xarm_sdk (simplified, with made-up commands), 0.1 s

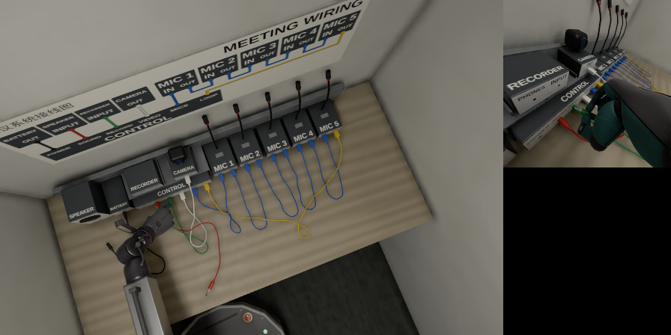R 774 -95 87, 33 7 -94, 22 -98 0, 0, tips 18 37 105, 20 56 103, 7 31 73, -8 28 69, -16 29 61. Base. Camera 560 -367 1404, 17 -7 -98, -42 -91 0
arm.set_servo_cartesian([774.3, -94.9, 86.8, 179.9, -19.9, 12.7])
arm.set_gripper_position(0)
arm.move_thumb(17.7, 37.1, 104.8)
arm.move_index(19.6, 55.6, 102.9)
arm.move_middle(6.5, 31.3, 72.7)
arm.move_ring(-7.6, 27.8, 68.9)
arm.move_little(-15.7, 29.3, 60.9)
base.move(0.0, 0.0, 0.0)

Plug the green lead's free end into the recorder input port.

arm.set_servo_cartesian([791.7, -107.1, 85.9, 179.6, -19.7, 3.6])
arm.set_gripper_position(1)
arm.move_thumb(20.3, 57.8, 89.4)
arm.move_index(23.5, 37.4, 88.4)
arm.move_middle(6.5, 31.4, 73.2)
arm.move_ring(-8.1, 27.8, 65.9)
arm.move_little(-14.7, 29.7, 64.0)
base.move(0.1, 0.0, 0.0)
